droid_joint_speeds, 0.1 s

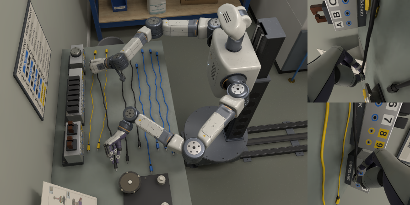R joints 84 19 -83 73 22 -82 11, 755 -176 60, 31 -78 -54, 91 40 -5, 0, tips 14 38 126, 16 57 127, 6 44 66, -10 42 58, -21 41 53. L joints 77 45 -77 89 13 -96 23, 666 414 59, -3 84 -54, -99 -10 -9, 0, tips 14 -36 125, 17 -56 127, 6 -44 67, -10 -42 59, -22 -41 53. Torso joints 521. Base. Camera 535 986 1322, -5 -57 -82, -99 12 -2

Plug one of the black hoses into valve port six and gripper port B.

[0.03, 0.27, -0.05, 0.77, 0.04, -0.44, 0.23, 1.00, 0.000, 0.007, -0.015, 0.006, -0.015, -0.009, 0.000, 0.000, 0.000, 0.001, 0.000, 0.011, 0.000, 0.000, 0.000, 0.12, 0.43, -0.21, 0.64, 0.20, 0.21, 0.01, 1.00, 0.005, -0.014, -0.004, -0.002, 0.010, 0.002, 0.000, 0.000, 0.000, 0.000, 0.000, 0.000, 0.000, 0.000, 0.000, 0.013, 0.000, 0.000, 0.00]
